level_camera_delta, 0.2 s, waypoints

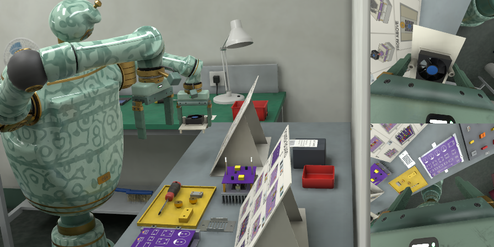R -107 409 1358, 0 100 0, -54 0 -84, 110. L -13 599 2000, -1 100 0, -98 -1 20, 97. Base. Camera 754, -2 29 96, 100 8 0

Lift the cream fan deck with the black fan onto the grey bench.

R500500500500500500500 L490553520501500500490 B500500500
